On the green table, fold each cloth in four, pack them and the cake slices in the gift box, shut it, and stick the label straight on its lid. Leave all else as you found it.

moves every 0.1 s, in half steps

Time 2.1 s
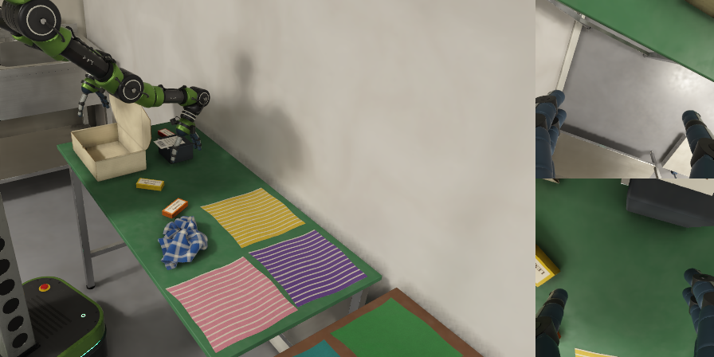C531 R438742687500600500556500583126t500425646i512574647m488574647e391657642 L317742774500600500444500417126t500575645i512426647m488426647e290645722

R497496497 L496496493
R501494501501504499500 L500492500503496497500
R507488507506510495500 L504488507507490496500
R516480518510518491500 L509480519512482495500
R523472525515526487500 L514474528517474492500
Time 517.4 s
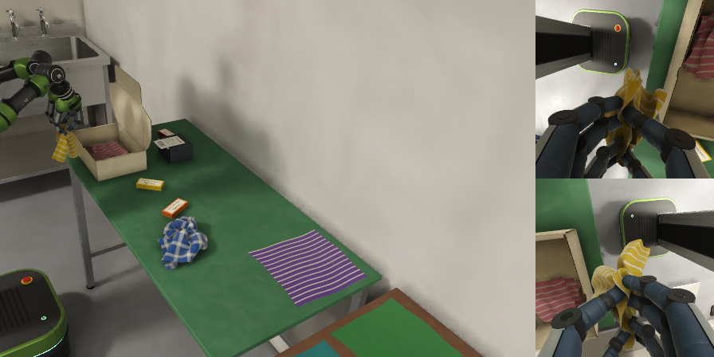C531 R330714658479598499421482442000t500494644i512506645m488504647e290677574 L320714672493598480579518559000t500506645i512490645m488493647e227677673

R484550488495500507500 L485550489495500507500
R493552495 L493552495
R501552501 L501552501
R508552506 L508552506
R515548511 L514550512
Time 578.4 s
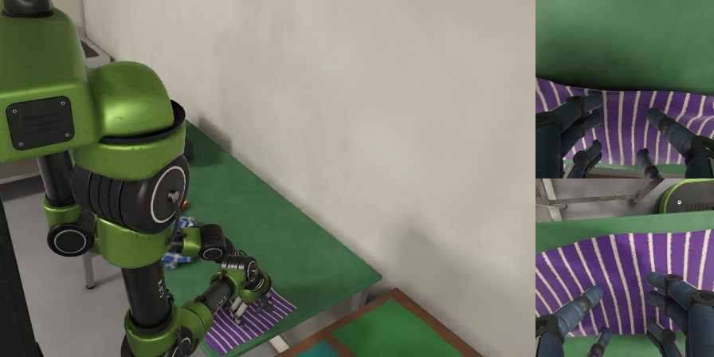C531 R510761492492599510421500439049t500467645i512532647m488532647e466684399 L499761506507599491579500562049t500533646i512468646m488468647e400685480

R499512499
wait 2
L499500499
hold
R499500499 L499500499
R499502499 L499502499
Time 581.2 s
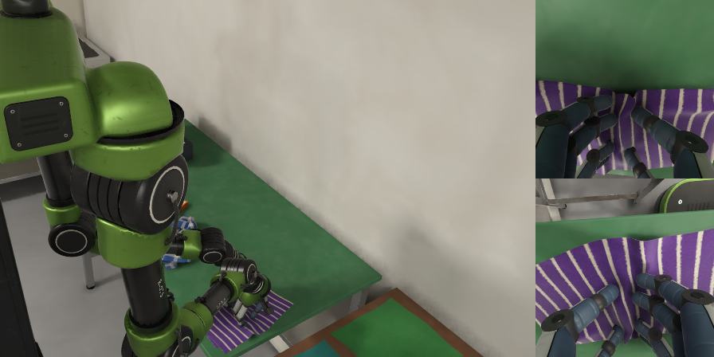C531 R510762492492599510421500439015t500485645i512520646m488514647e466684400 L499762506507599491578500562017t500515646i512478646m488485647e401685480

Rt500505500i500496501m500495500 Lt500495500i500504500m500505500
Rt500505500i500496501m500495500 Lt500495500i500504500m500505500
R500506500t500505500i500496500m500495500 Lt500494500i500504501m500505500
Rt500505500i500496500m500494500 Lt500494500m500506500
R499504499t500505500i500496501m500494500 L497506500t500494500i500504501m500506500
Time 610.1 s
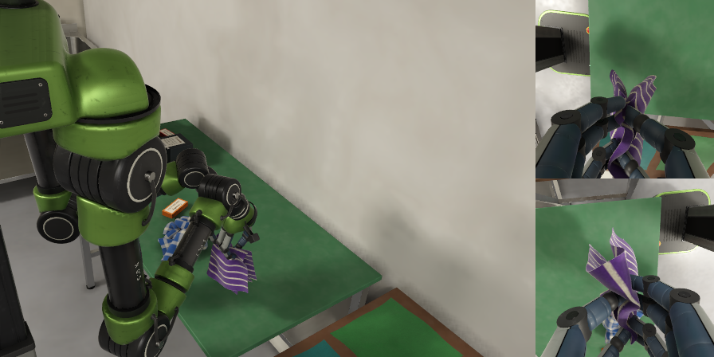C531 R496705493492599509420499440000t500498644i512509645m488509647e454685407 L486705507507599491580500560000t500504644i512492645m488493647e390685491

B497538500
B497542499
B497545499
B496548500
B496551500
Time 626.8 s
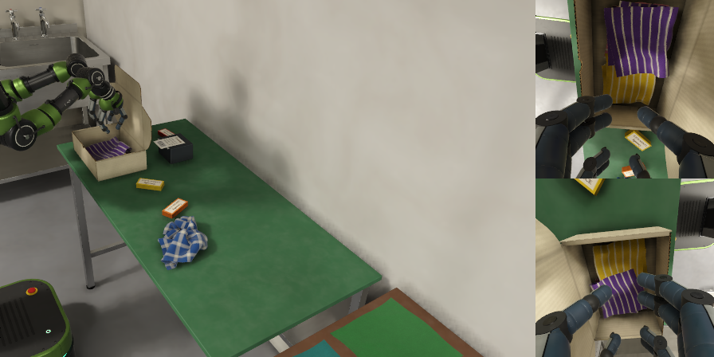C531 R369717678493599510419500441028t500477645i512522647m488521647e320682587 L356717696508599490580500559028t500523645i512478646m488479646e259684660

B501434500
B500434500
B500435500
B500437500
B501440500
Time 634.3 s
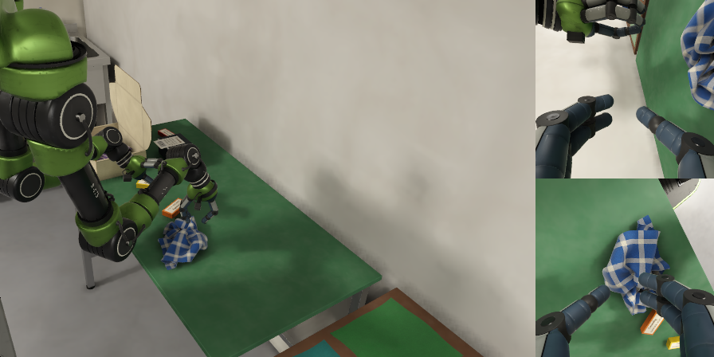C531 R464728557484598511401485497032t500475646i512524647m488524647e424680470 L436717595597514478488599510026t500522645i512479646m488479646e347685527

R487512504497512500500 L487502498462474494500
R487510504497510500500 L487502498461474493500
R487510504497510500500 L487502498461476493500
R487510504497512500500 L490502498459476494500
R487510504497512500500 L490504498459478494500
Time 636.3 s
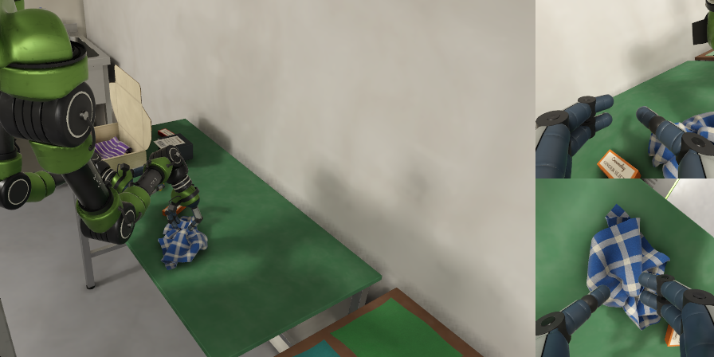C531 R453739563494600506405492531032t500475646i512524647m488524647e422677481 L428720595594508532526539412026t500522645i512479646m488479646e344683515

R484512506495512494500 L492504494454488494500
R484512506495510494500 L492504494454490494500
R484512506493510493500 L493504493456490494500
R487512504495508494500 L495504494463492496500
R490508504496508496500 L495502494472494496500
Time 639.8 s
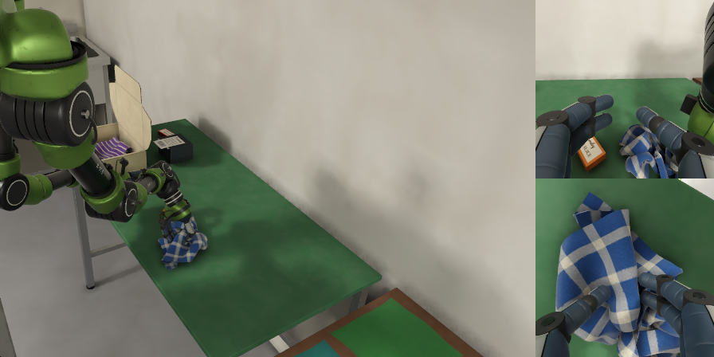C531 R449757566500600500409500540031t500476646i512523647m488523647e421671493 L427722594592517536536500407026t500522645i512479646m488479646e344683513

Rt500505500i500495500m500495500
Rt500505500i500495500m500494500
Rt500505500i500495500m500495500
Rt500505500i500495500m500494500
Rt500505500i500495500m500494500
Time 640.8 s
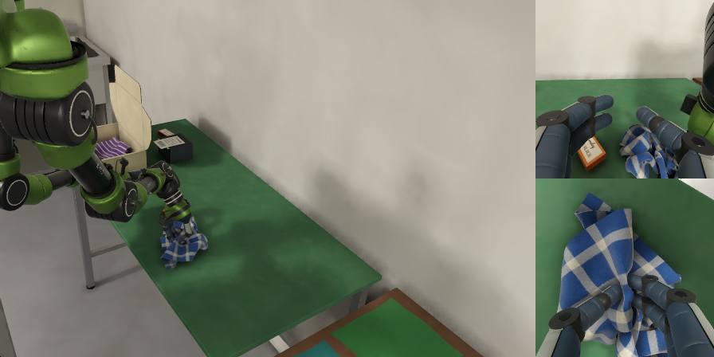C531 R449757566500600500409500540000t500490646i512508647m488508647e421671493 L427722594592517536536500407026t500522645i512479646m488479646e344683513

Rt500506499i500494499m500493499
Rt500507499i500493499m500493499
Rt500507497i500494498m500493497
Rt500519490i500485493m500484492
Rt500529482i500477487m500475486
Rt500531480i500475486m500473485
Ri500475486
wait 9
R501488499 L500500494
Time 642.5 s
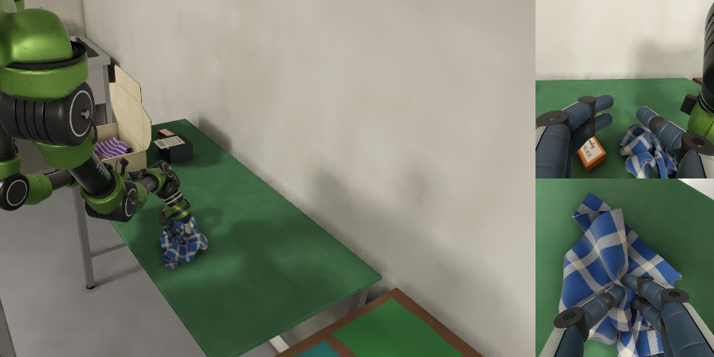C531 R449757566500600500409500540000t500493646i512505647m488505648e421671493 L427722594592517536536500407026t500522645i512479646m488479646e344683513

R503476497 L502500493
R506460497 L506502486500500497500
R510448496 L509504478
R513442496503504500500 L514508471500500497500
R517442495504508502500 L516510467502500496500
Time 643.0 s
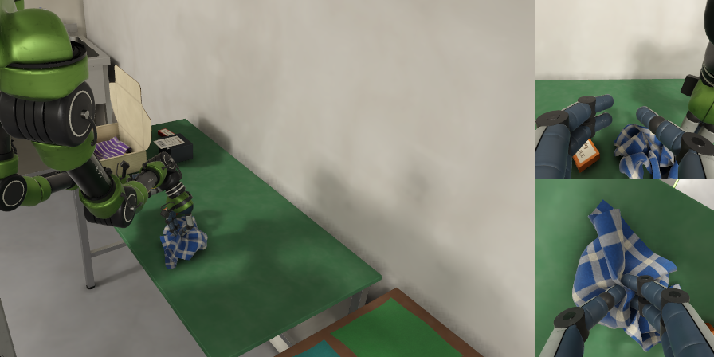C531 R451748566500600501409499542000t500493646i512505647m488505648e421672490 L429723591592516536536500407026t500522645i512479646m488479646e342682512

R523444493507516502500 L519514458502500496500
R530446491510520502500 L521516451503500494500
R534450490510522502500 L524516446503498494500
R537450490510520502500 L525518445503498494500
R539452489510520502500 L527518443
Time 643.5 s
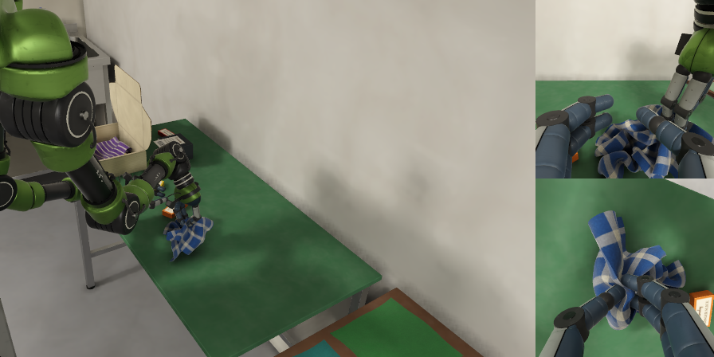C531 R457738565499600507415495552000t500493646i512505647m488505648e423674486 L433726582592512537537500407026t500522645i512479646m488479646e337681510

R540456488510520502500 L527518443502500496500
R542460489511520503500 L527516443503500494500
R540462490511522503500 L525516445502498493500
R540464490513524505500 L525514447502498493500
R540466490511526506500 L524514449
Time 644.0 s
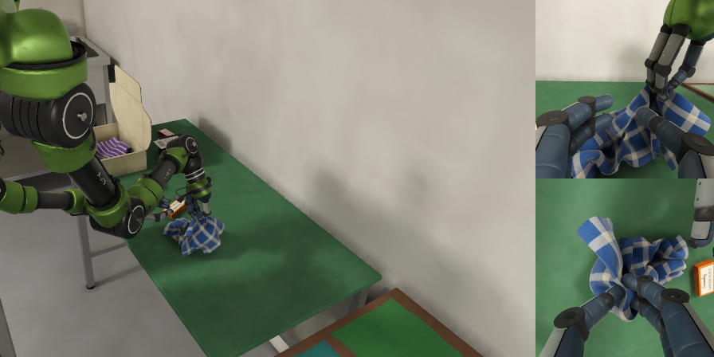C531 R466729563498599516426488566000t500493646i512505647m488505648e427675484 L439730570592507538539500408026t500522645i512479646m488479646e330680512

R540468493511526506500 L523512452503498494500
R543468493511526506500 L523512452503498494500
R543470493511526506500 L525512450503498494500
R544472492514526506500 L525512450503498494500
R544474492514526506500 L526510449503498494500
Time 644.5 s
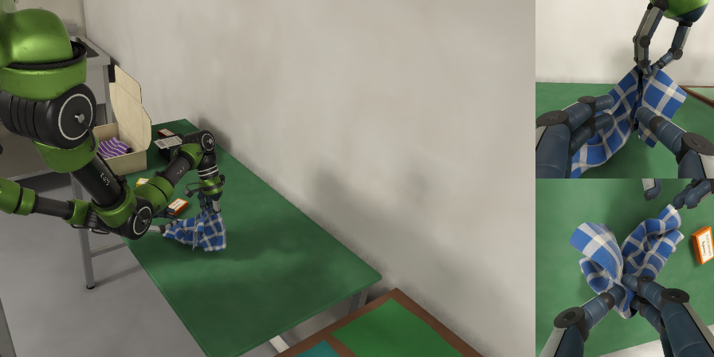C531 R474723562497597524439479576000t500493646i512505647m488505648e431674483 L444732561592503540540500408026t500522645i512479646m488479646e326681519

R544476492513524505500 L526510452
R539478492510520505500 L523508457502500496500
R531484493507516505500 L517508465
R519490497506510503500 L509504478
R509494498
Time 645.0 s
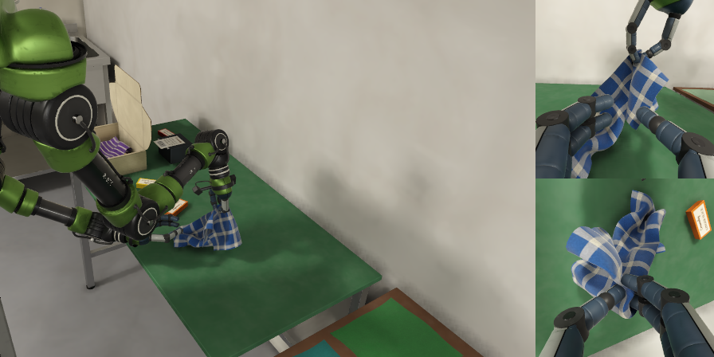C531 R482719562498595531451472582000t500493646i512505647m488505648e435674483 L449734553591501541541500409026t500522645i512479646m488479646e326681526

hold
hold
hold
hold
hold
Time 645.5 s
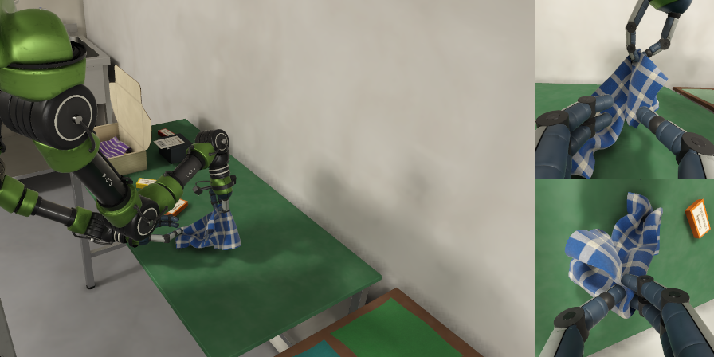C531 R482719562498595532451471583000t500493646i512505647m488505648e435674483 L449734553591501540540500409026t500522645i512479646m488479646e326681526

hold
hold
hold
hold
hold
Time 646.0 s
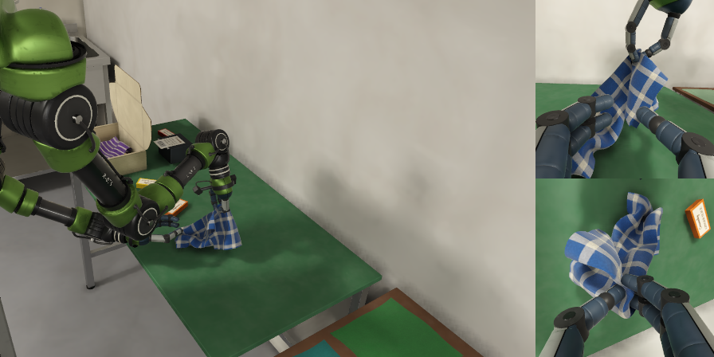C531 R482719562498595532451471583000t500493646i512505647m488505648e435674483 L449734553591501540540500409026t500522645i512479646m488479646e326681526

hold
hold
hold
hold
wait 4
L505504493501498499500
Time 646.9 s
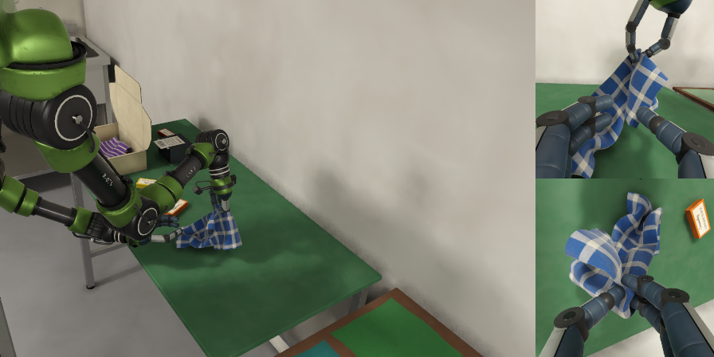C531 R482719562498595532451471583000t500493646i512505647m488505648e435674483 L449734553591501540541500409026t500522645i512479646m488479646e326681526

L510510488
L519518482
L526524479501498499500
L532528479
L534530477501498499500
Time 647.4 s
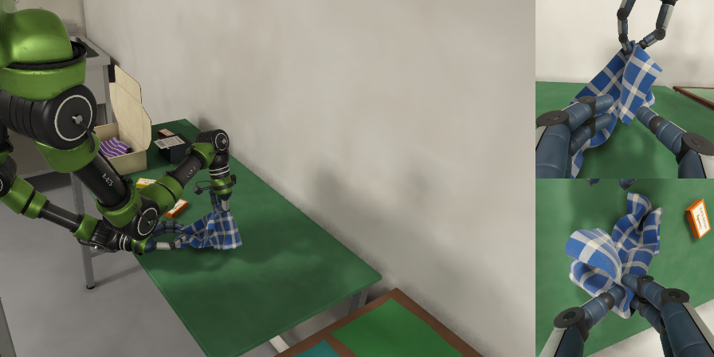C531 R482719562498595532451471583000t500493646i512505647m488505648e435674483 L454739549591499542542500409026t500522645i512479646m488479646e331683530

L535530482501498499500
L536530486501498499500
L537532490500496497500
L538530495500496497500
L540528499501496499500
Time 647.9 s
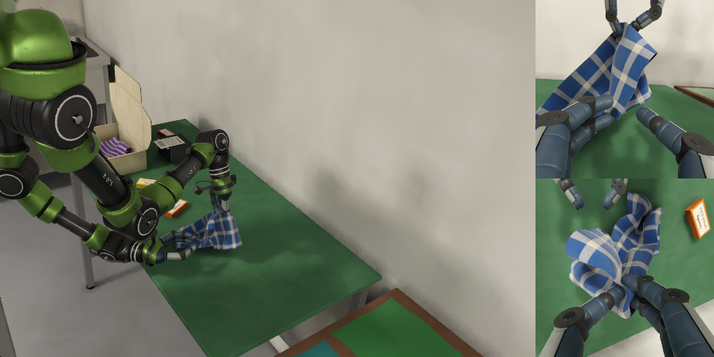C531 R483719562498595532451471583000t500493646i512505647m488505648e435674483 L462746547590497544544500410026t500522645i512479646m488479646e344685533

L541524506501496499500
L540518515501494499500
L539512522500492500500
L534508531500490500500
L527504535500490500500
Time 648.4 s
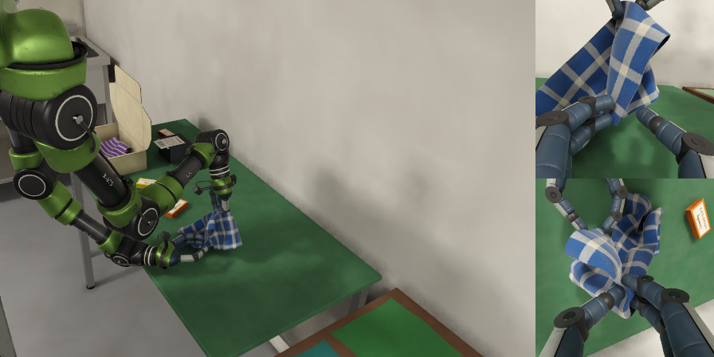C531 R483719562498595532451471583000t500493646i512505647m488505648e435674483 L470749552587496549549500413026t500522645i512479646m488479646e358685534

L520502533500490500500
L514500528
hold
hold
L499498501
hold
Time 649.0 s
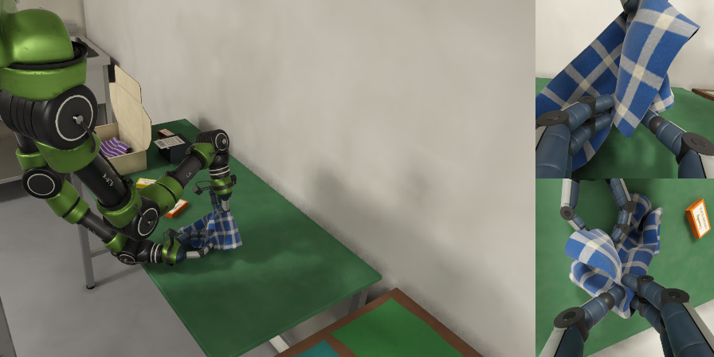C531 R483719562498595532451471583000t500493646i512505647m488505648e435674483 L473749557585496552552500414026t500522645i512479646m488479646e363684535

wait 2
L499500499
Lt500496500i500504500m500504500
Lt500495500m500505500
Lt500495500i500504500
Lt500495500i500505500m500505500
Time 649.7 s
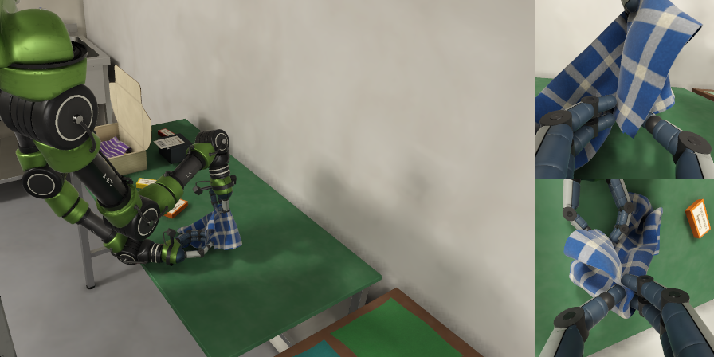C531 R483719562498595532451471583000t500493646i512505647m488505648e435674483 L473750557585496552552500414018t500517645i512483646m488483646e363684535

Lt500495500m500505500
Lt500495500i500505500m500505500
Lt500495500i500505500m500505500
Lt500495500i500505500m500505500
Lt500495500i500505500m500505500
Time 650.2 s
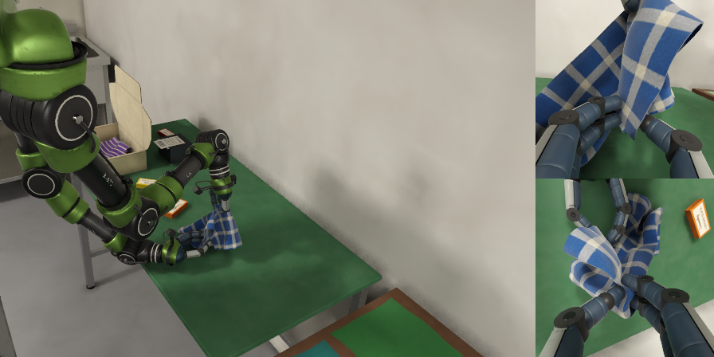C531 R483719562498595532451471583000t500493646i512505647m488505648e435674483 L473750557585496552552500414004t500510645i512489647m488490647e363684535

Lt500495500i500505500m500505500
Lt500495500i500505500m500505500
Lt500495500i500505500m500505500
Lt500495500i500506500m500506500
Lt500497499i500506499m500507499
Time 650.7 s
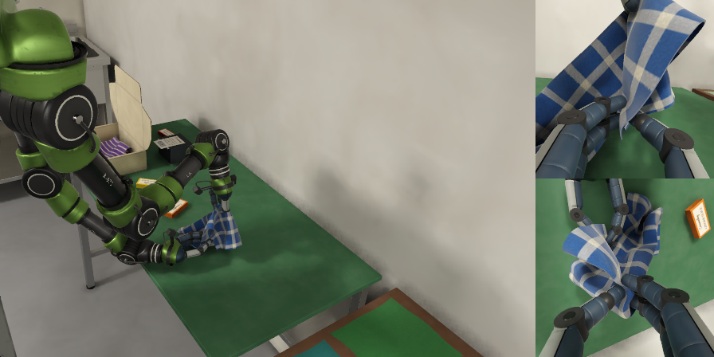C531 R483719562498595532451471583000t500493646i512505647m488505648e435674483 L473750557585496552552500414000t500506647i512494648m488494648e363684535

Lt500491496i500507497m500508497
Lt500479489i500516492m500516492
Lt500470481i500523487m500523486
Lt500469479i500525486m500525485
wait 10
R505502490501500501500 L499494499499502501500
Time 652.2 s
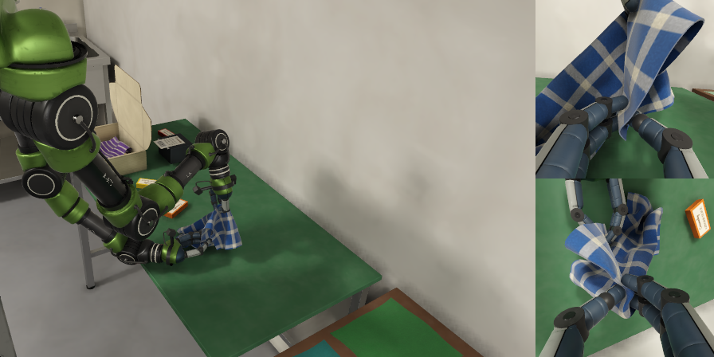C531 R483719562498595532451471583000t500493646i512505647m488505648e435674483 L473750557585496552552500414000t500504646i512495647m488497647e363684535

R511504482503502503500 L497488500
R517512471506502503500 L497480503498506504500
R521516464507502505500 L498472504497508506500
R523524457508500506500 L497468506495510507500
R523528457508500506500 L498464507495508507500
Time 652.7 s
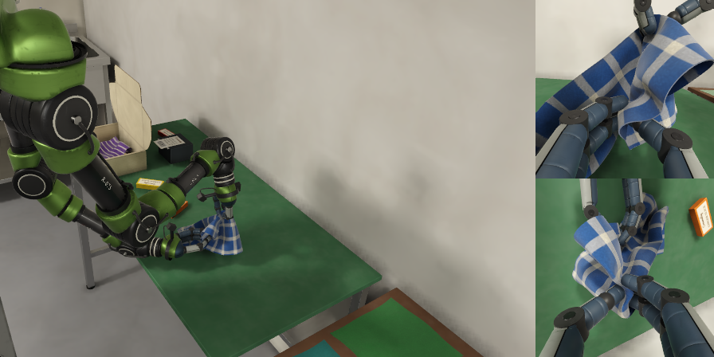C531 R486721557496594535453467582000t500493646i512505647m488505648e435676478 L473746557587499549549500413000t500504646i512495647m488497647e355685534

R525532459508502506500 L497464508497506508500
R523534460508504506500 L497464508498504507500
R520536463507504505500 L497464508498502507500
R519538464507504505500 L497466508497502506500
R517540465507502505500 L497466508495502507500
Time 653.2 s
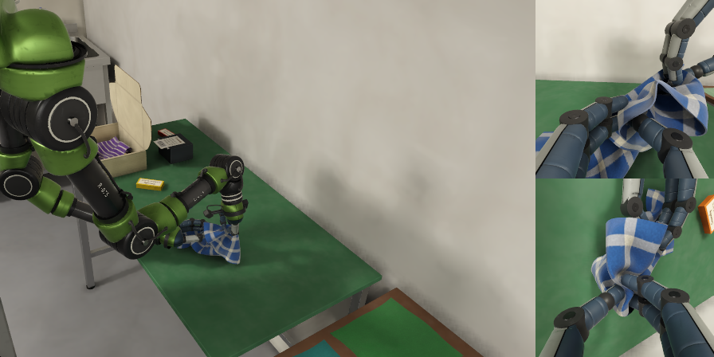C531 R491729548492591541456460581000t500493646i512505647m488505648e435678471 L472739559589506545545500411000t500503646i512495647m488497647e347685532

R514540468505502506500 L497466508
R513536472504502504500 L495470507497500506500
R508526479503502503500 L497476506
R505516487 L497484503
hold
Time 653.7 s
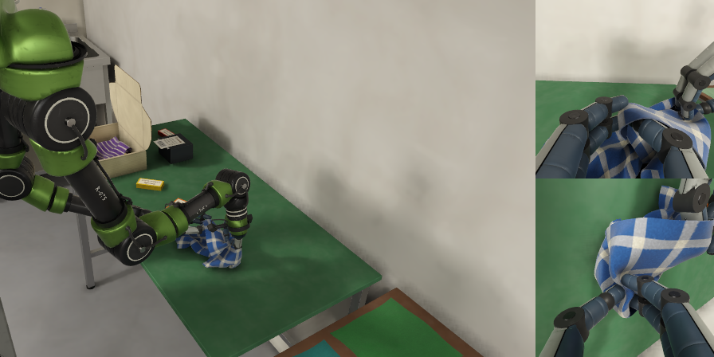C531 R494736543490589543459456580000t500493646i512505647m488505648e435679468 L472733561589510544545500410000t500503645i512495647m488497647e342685531

R500502497
hold
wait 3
Rt500525484i500480489m500479488
Rt500508493i500496495m500495494
Rt500488499i500513499m500512498
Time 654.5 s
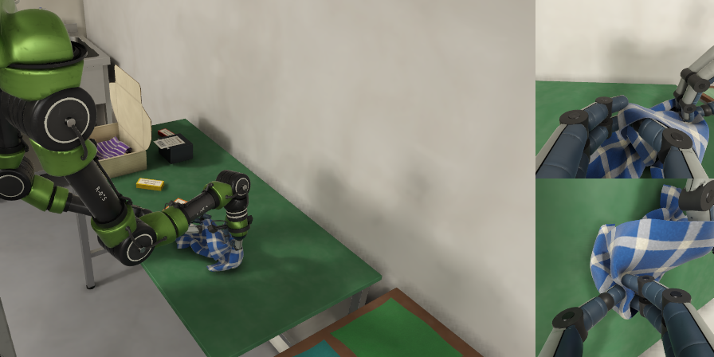C531 R494737543490590543459456580000t500493645i512506646m488506647e435679468 L472733561589510544545500411000t500503645i512495647m488497647e342685531

Rt500483500i500518500m500517499
Rt500480502i500519501m500519501
Rt500489501i500511500m500511501
Rt500497500i500504500m500504500
hold
